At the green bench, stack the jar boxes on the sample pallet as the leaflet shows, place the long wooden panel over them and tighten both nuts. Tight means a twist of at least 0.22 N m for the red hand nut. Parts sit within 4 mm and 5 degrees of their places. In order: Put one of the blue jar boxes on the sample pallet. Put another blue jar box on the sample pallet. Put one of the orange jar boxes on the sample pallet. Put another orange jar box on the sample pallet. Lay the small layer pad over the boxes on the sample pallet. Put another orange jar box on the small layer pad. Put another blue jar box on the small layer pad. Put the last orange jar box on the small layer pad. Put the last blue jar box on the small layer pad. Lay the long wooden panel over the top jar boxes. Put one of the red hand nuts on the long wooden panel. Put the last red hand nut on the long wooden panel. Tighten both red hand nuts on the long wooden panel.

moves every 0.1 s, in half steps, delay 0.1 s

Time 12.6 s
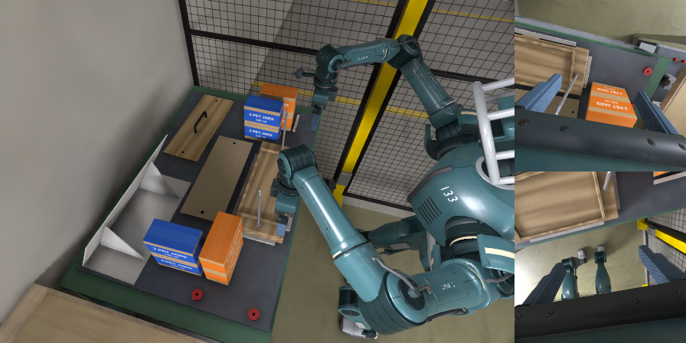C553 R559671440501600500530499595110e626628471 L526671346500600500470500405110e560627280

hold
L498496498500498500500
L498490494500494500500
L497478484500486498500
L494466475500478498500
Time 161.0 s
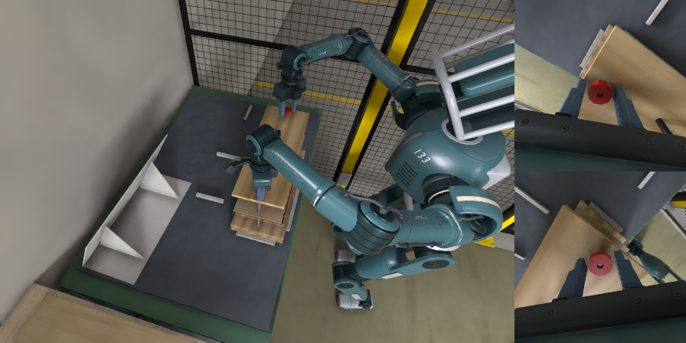C553 R536681457501600500578499563042e596637501 L509680369500600500485500599042e560628315

R500500500500424500500 L500500500500392500500
R500498500500424502500 L502500500500392500500
R500500500500424500500 L500500500500392500500e509480511
R500500500500422500500 L500500500500390500500
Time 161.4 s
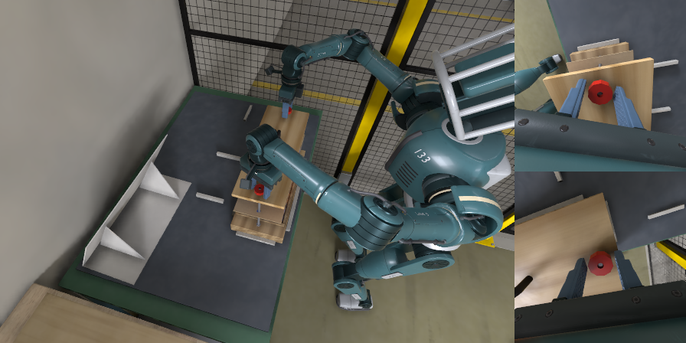C553 R536681457500600500530500595042e596638501 L509680369500600499418500557042e561625316

R500502500500422500500 L500498500500390500500
R500500500500424500500e500500500 L500500500500392500500
R500500500502430500500 L500500500500400500500
R500500500500456500500 L500500500500436500500
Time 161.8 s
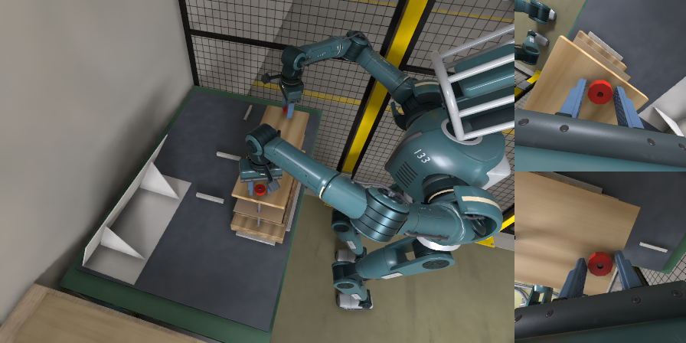C553 R536681457501600500474500596042e595640501 L509680370500600499402500479042e563621318

R500500500500484500500
hold
L500500500
R500500500500500500460 L500500500500500500460
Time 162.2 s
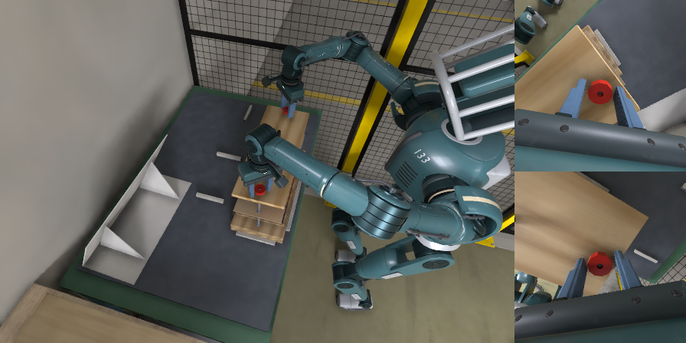C553 R536681457501600500461500592042e595640501 L509680370500600499408500461042e564620319

R500500500500500500460 L500500500500500500460
R500500500500500500464 L500500500500500500460
hold
R500500500500508500500 L500500500500508500500
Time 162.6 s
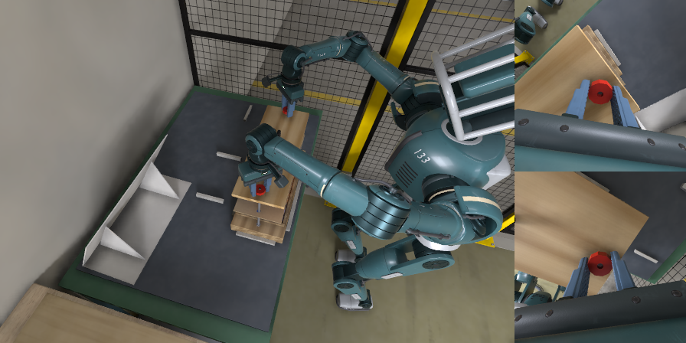C553 R536681457501600500461500592032e595640501 L509680370500600499408500461032e564620319

R500500500500546500500 L500500500500546500500
R500500500500586500500 L500500500500584500500
R500500500500604500500 L500500500500604500500
R500500500500608500500e506486500 L500500500500606500500
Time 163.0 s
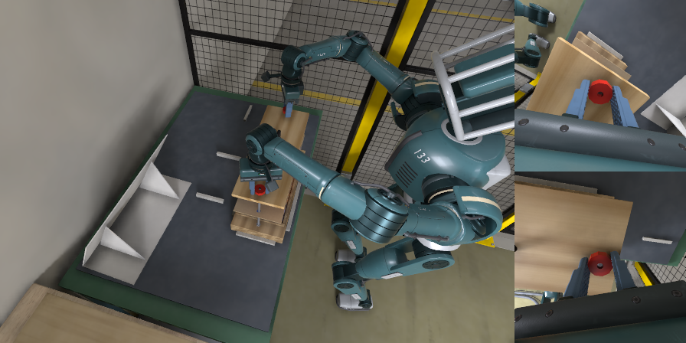C553 R536681457501600500503500600032e595640501 L509680370500600499400500503032e563622318

R500500500500608500500 L500500500500606500500
R500500500500608500500 L500500500500608500500
R500500500500608500500 L500500500500608498500
R500500500500610500500 L500500500500608498500e496510498
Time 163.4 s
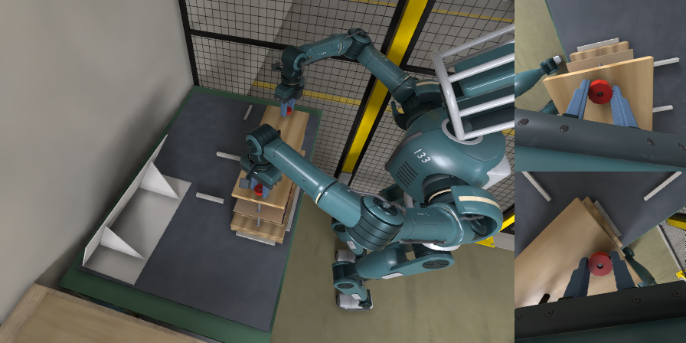C553 R536681457501600500574499567032e596637501 L509680370500600499433500574032e561625316

R500500500500610500500e506484498 L500500500500606500500
R500500500500608500500 L500500500500606500500
R500500500500608500500 L500500500500608500500
R500500500500608500500 L500500500500608500500
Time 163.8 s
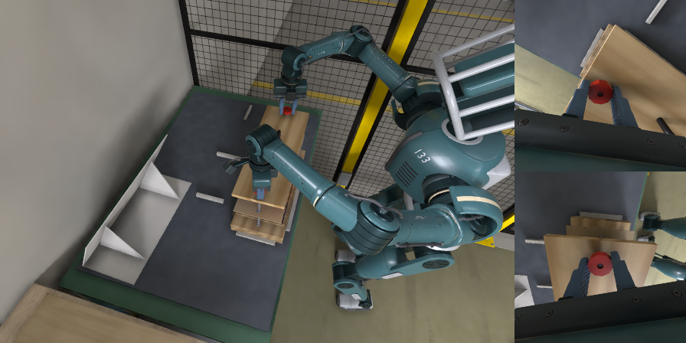C553 R536681457501600500600499491032e597635500 L509680369500600500507500600032e560628315

R500500500500608500500 L500500500500608500500
R500500500500608500500e506484496 L500500500500606500500
R500500500500610500500 L500500502500606500500
R500500498500610500500 L500498502500606500500e498506500
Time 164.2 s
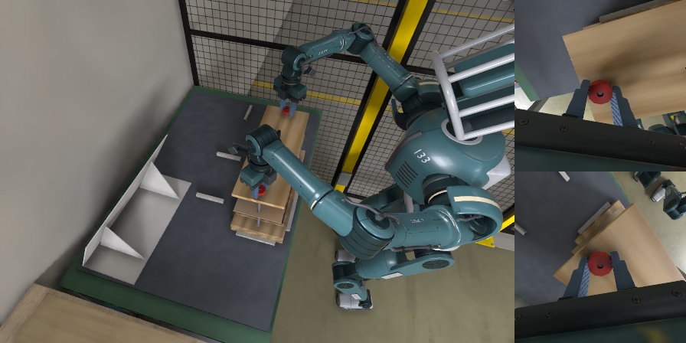C553 R536681457501600501562500422032e597632500 L509680369500600500576500564032e559632314

R500500498500608500500 L500498502500608500500
R500498498500608500500 L500498502500608500500
R500498498500608500500 L500498502500608500500
R500498498500608500500e506480494 L500498502500608500500
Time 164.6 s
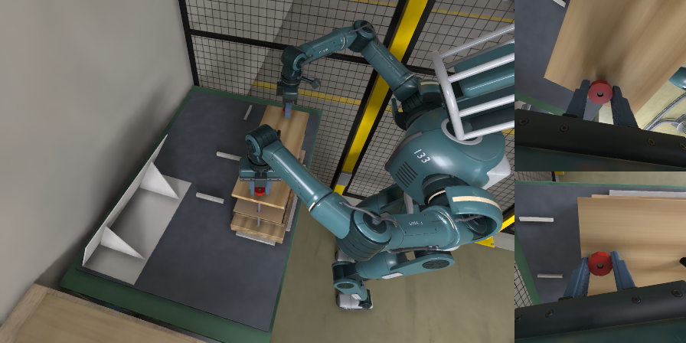C553 R536681457501600501485501401032e598630499 L509680369500600500599500490032e558634314

R500498498500608500500 L500498502500608500500
R500498498500610500500 L500498502500608500500
R500498498500610500500 L500498502500608500500
R500498498500608500500 L500498502500606500500e500502500
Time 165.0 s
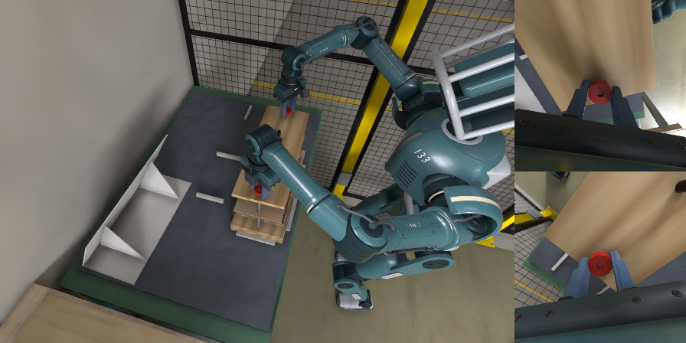C553 R536681457501600501418501443032e599626498 L509680369500600499561499421032e557636314

R500498498500608500500 L500498502500608500500
R500498498500608500500e507478489 L500498502500608500500
R500498498500608500500 L500498500500608500500
R500498498500602500511 L500498500500600500511
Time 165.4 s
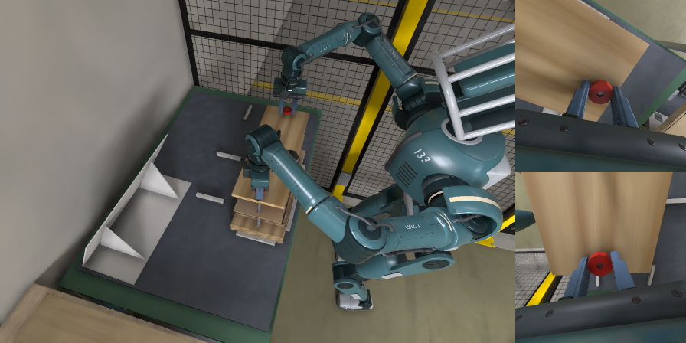C553 R536682457501600500402500520032e600623496 L509680369500600500485500401032e557638314

R500498498500564500500 L500498500500562500500
R500500500500522500500 L500498500500522500500
hold
R500500502500492500500 L500502502500492500500
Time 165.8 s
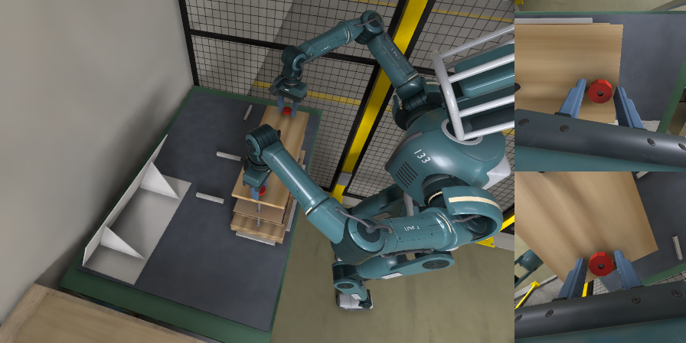C553 R536681457500600500417500556043e600620495 L509680369500600500450500414043e557639314

R500500500500454500500 L500500500500454500500
R500500500500414500500 L500500500500414500500e502488502
R500500500500396500500 L500500500500396500500
R500500502500392500500 L500500500500392500500
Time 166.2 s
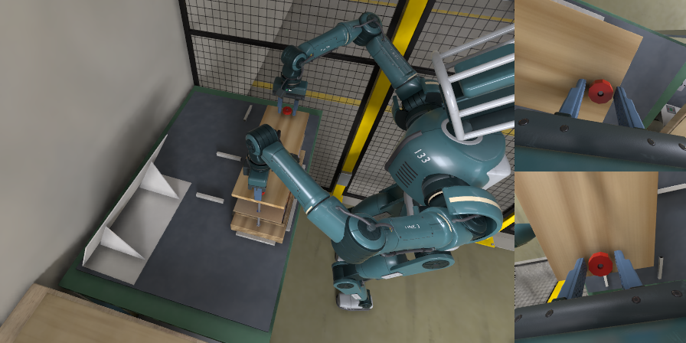C553 R536681457501600500401500516043e600622496 L509680370500600500491500400043e557638314

R500500500500392500500e498512506 L500500500500390500500
R500500500500392500500 L500500500500390500500
R500500500500390500500 L500500500500392500500
R500502502500390500500 L500500500500392500500
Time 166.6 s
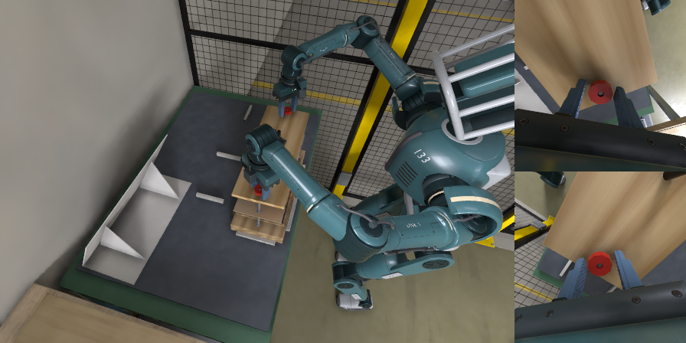C553 R536681457501600500421501439043e599625497 L509680370500600499566499425043e557636314

R500500500500392502500 L500500500500390500500e506484500
R500500500500392502500 L500500500500392500500
R500500500500390500500e498510504 L500498500500392502500
R500500500500390500500 L500500500500390502500
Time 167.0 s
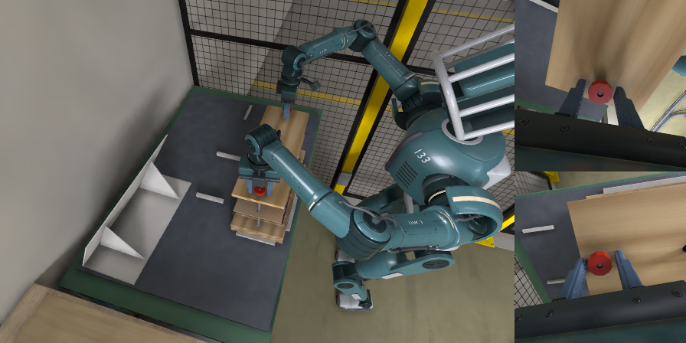C553 R536681457500600500491500400043e598629499 L509680370500600499600500497043e558634314

R500500500500392500500 L500500500500390500500
R500500500500392500500 L500500500500392500500
R500500500500392500500e498508502 L500500500500392500500
R500500500500392500500 L500500500500392500500
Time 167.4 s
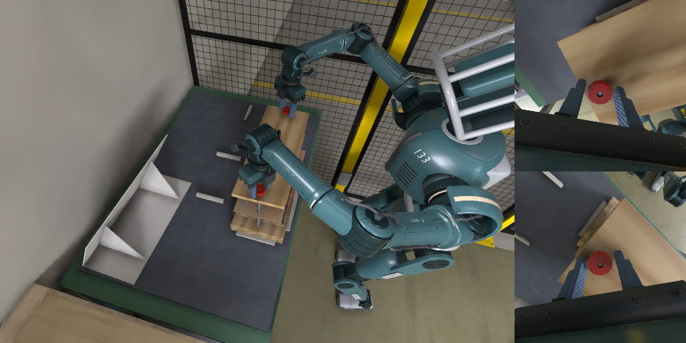C553 R536681457501600500566500425043e597632500 L509680370500600499571500571043e559632315

R500498500500392502500 L500500500500392500500
R500500500500390502500 L500500500500390502500e508482503
R500502500500390500500 L500500500500390502500
R500500500500392500500 L500498500500392500500
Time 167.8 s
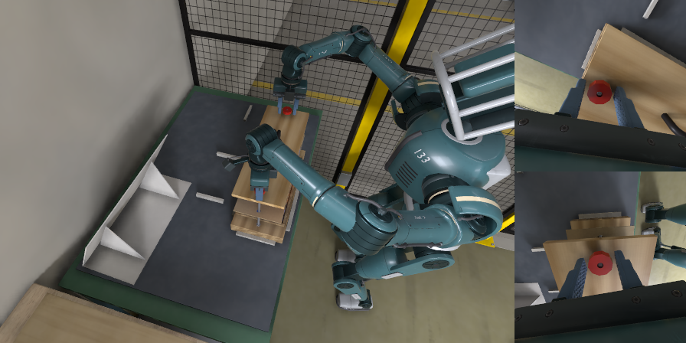C553 R536681457500600500600500507043e596636501 L509680370500600499486501599043e560628315

R500500500500392500500e496506500 L500500500500392500500
R500500500502392500500 L500500500500392500500
R500500500502392500500 L502500500500392500500
R500500500500390500500 L500500500500390500500e509480507
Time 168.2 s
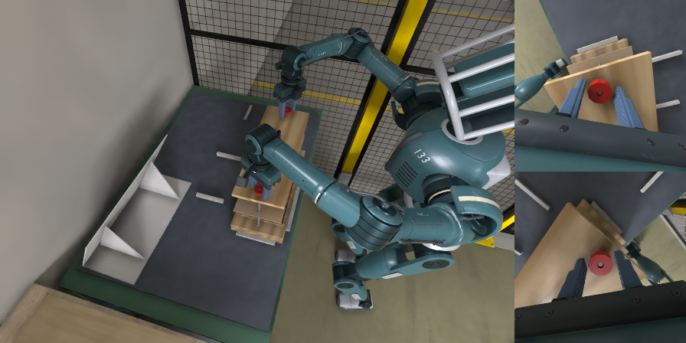C553 R536681457500600501571499571043e596637501 L509680370500600499425501566043e561626316

R500500502500392500500 L500500500500392500500
R500500502500392500500e500506502 L500498500500392500500
R500502500500390500500 L500500500500392500500
R500500498500398500500 L500500500500398502500
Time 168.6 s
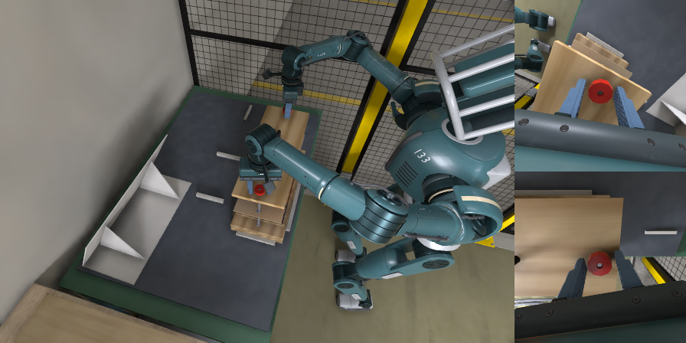C553 R536681457500600500497500600043e595639501 L509680370500600499400500490043e563622318

R500500498500438500500 L500500500500436500500
R500500500500478500500
hold
L500500498500500500500
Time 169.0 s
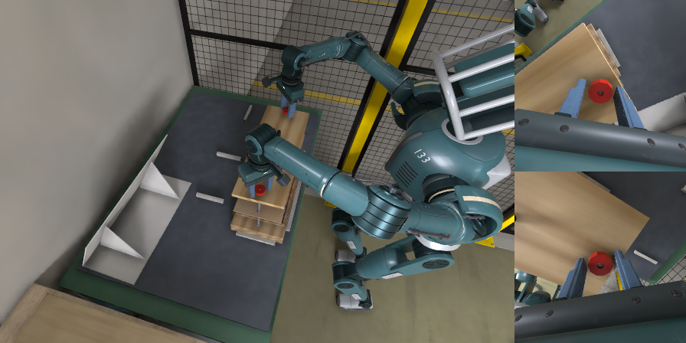C553 R536681457500600500459500591043e595641501 L509680370500600500411500454043e564620319

L500500500
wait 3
R500500500500500500460 L500500500500500500460
R500500500500500500460 L500500500500500500460
R500500500500500500460 L500500500500500500460
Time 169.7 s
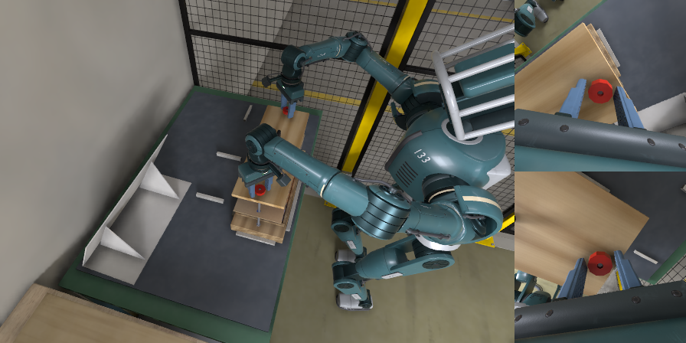C553 R536681457500600500460500592033e595641501 L509680370500600500412500453033e564620319

R500500500500500500467 L500500500500500500467
hold
hold
R500500500500524500500 L500500500500524500500
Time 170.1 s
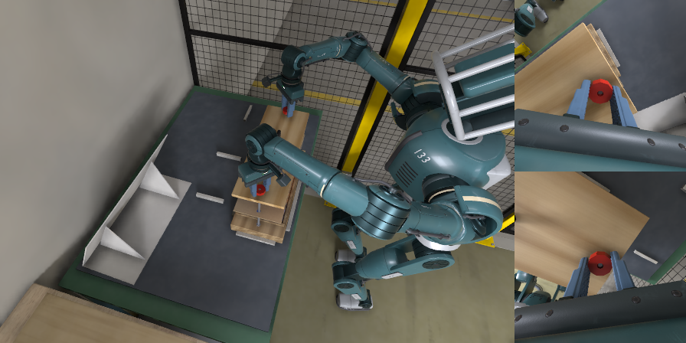C553 R536681457500600500460500591032e595641501 L509680370500600500412500453030e564620319

R500500500500566500500e502490498 L500500500500568500500
R500500500500598500500 L500500500500598500500
R500500500500608500500 L500500500500608500500
R500500500500608500500 L500500500500610500500
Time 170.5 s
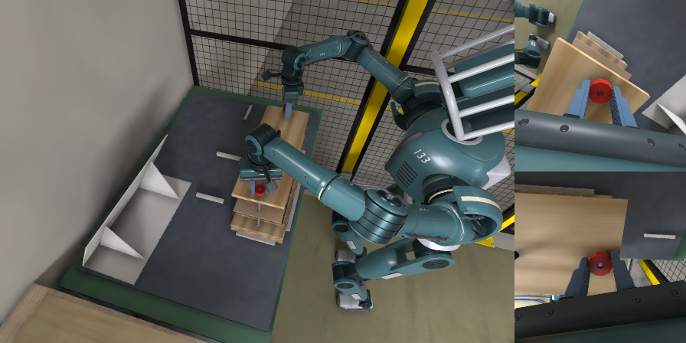C553 R536681457500600500511500599032e595639501 L509680370500600500400500505030e563622318

R500500500500608500500e504486498 L500500500500610500500
R500500500500608500500 L500500500500608500500
R500500500500610500500 L500500500500608500500e496508496
R500500500498610500500 L500500500500610500500
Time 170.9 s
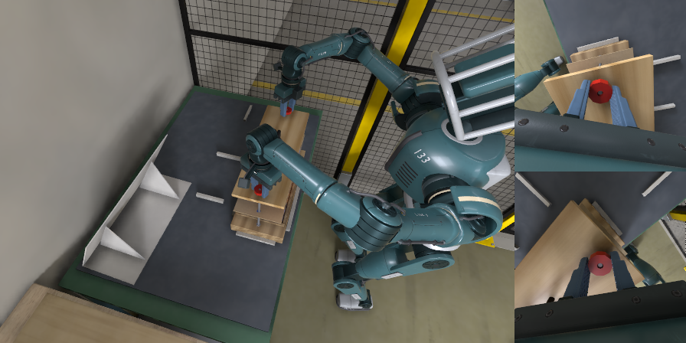C553 R536681457500600500580500560032e596637501 L509680370500600500435500576030e561626316

R500500500498608500500 L500500500500608500500
R500498500500608498500 L500500500500608500500
R500498500500608500500e504484496 L500500500500610500500
R500498498500610500500 L500500500500610500500
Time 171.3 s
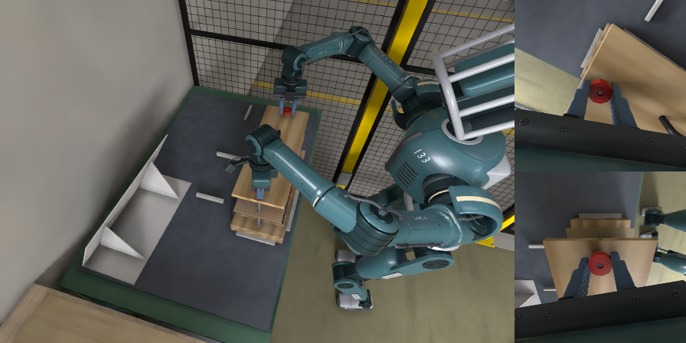C553 R536681457500600500596500473032e597634500 L509680369500600500522500598030e560630315

R500498498500610500500 L500500500500608500500
R500498498500608500500 L500500502500608500500
R500498498498608500500e504484496 L500500502500608500500e498506502
R500498498498608500500 L500498502500610500500
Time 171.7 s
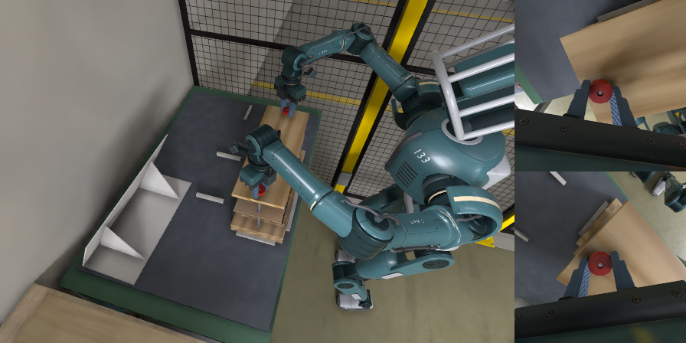C553 R536681457501600501555500416032e597633500 L509680369500600500580500560030e559632314

R500498498500608500500 L500498502500610500500
R500498498500608500500 L500498502500610500500
R500498498500610500500e504482494 L500498502500610500500
R500498498500610500500 L500498502500608500500
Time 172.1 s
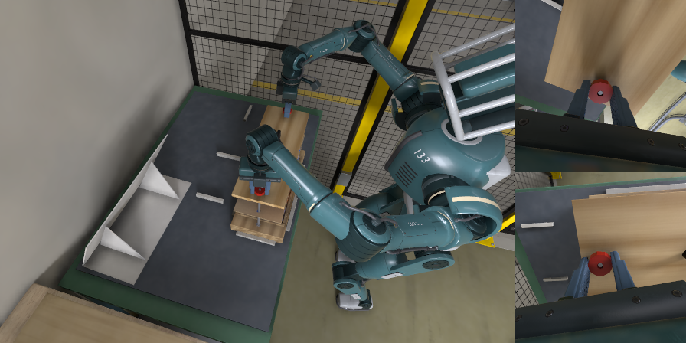C553 R536682457501600501477501403031e598630499 L509680369500600500598500482030e558634314

R500498498500608500500 L500498502500608500500
R500498498500608500500 L500498502500610500500
R500498498498610500500e507480493 L500498502500610500500e498502502
R500498498498608500500 L502498502500608500500
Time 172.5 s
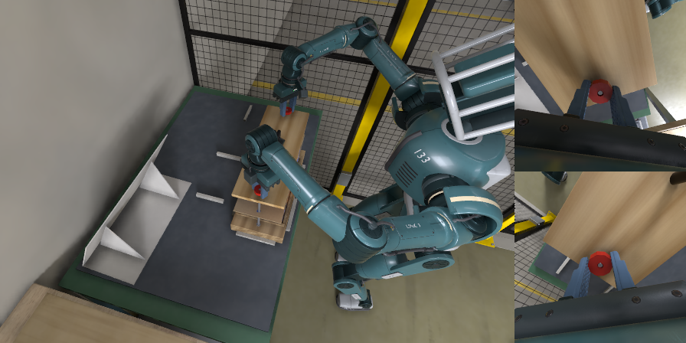C553 R536682457501600501413501451031e599626498 L509680369500600500554499416030e557637314

R500498498500608500500 L502498502500608500500
R500498498500608500500 L502498502500610500500
R500498498500608500500 L502498502500610500500
R500498498500584500512 L502498500500584500513
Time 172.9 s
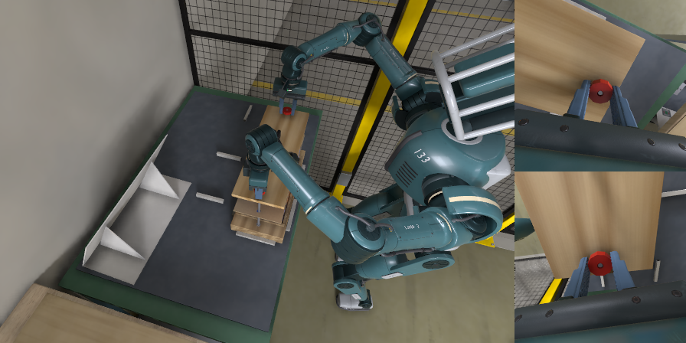C553 R536682457500600500404500529031e600622496 L509680369500600499476500403030e557638314

R500498498500542500500 L502498500500542500500
hold
hold
R500500502500474500500 L498500500500474500500
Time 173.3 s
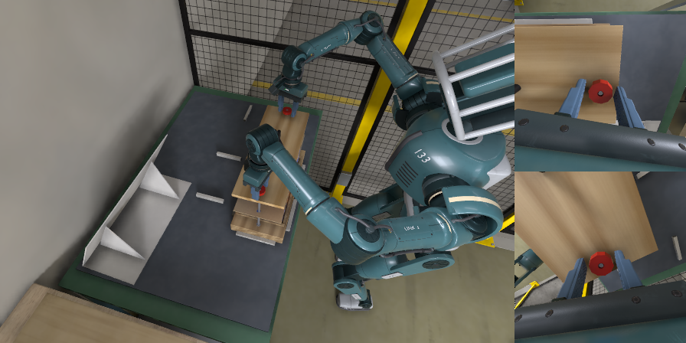C553 R536681457500600500417500555043e600621495 L509680370500600500449500414043e557639314

R500500502500432500500e500508504 L500500500500432500500
R500500500500402500500 L500500500500402500500e504488500
R500500500500392500500 L500500500500392500500
R500500500500392500500 L500500500500392500500
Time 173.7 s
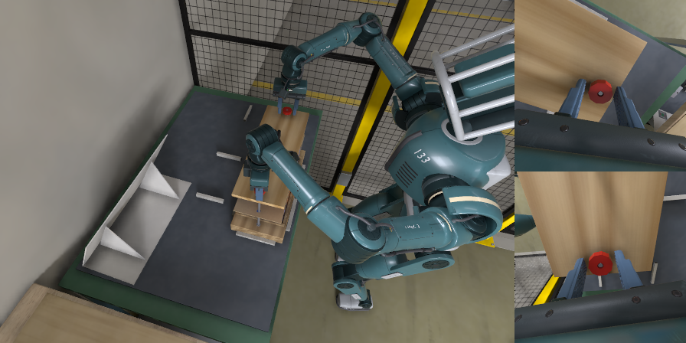C553 R536681457500600500400500505043e600622496 L509680370500600499501499400043e557638314

R500502502500392500500 L500500500500392500500
R500500500500392500500 L500500500500390500500
R500500500500392500500e498512506 L500500500500390500500
R500500500500390502500 L500500500500392500500
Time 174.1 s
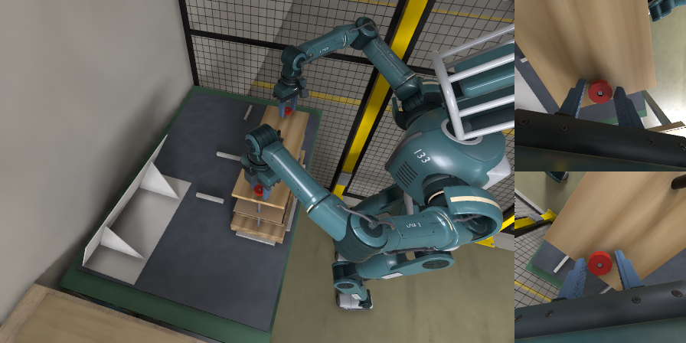C553 R536681457501600500428501431043e599627498 L509680370501600499574499432043e557636314

R500500500500390502500 L500500500500392502500e506484500
R500500500500392500500 L500500500500390502500
R500500500500392500500 L500498500500392500500
R500500500500392500500e498508504 L500500500500392500500
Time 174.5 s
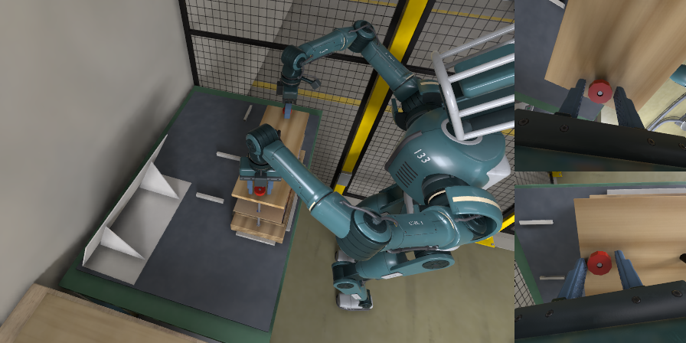C553 R536681457500600500512500401043e598631499 L509680370500600499599500517043e559633314

R500502500500392500500 L500500500500392500500
R500500500500390500500 L500500500500392500500
R500500500500390500500 L500500500500390500500
R500500500500392502500e500508502 L500500500500390502500e506484502
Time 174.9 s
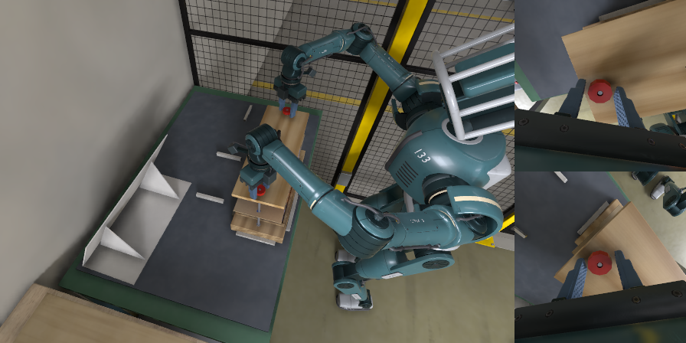C553 R536681457501600500574499433043e597633500 L509680370501600499563500577043e559632315

R500500500500392502500 L500500500500392502500
R500498500500392500500 L500498500500392500500
R500500502502392500500 L500500500500392500500
R500502500500392500500 L500500500500392500500
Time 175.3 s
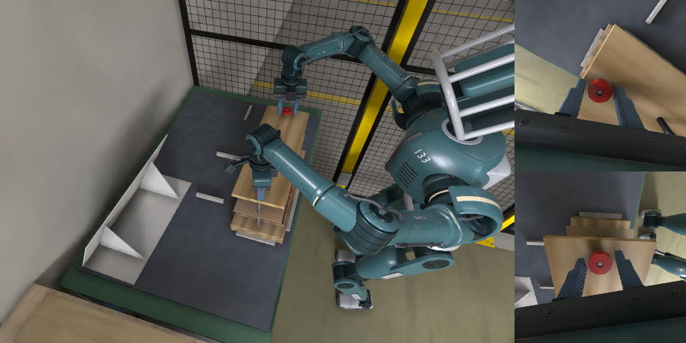C553 R536681457500600500600500508043e596635500 L509680370500600499487501599043e560629315

R502500500500392500500e498506502 L500500500500392500500e508482505
R500500500500390500500 L500500500500390500500
R500500500500390500500 L500500500500390500500
R500502500500392500500 L500500500500392500500
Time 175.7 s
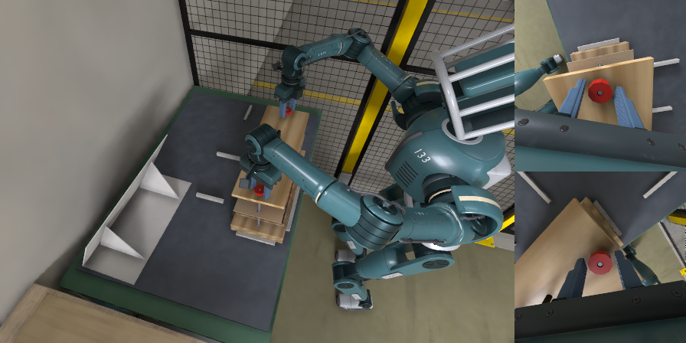C553 R536681457500600500562500578043e596637501 L509680370500600499419501558043e561625316

R500500500500392500500e498506500 L500500500500392500500
R500500500500392500500 L500500500500392502500
R500498500500390500500 L500500500500392502500e509478511
R500500500500414500500 L500500500500416500500
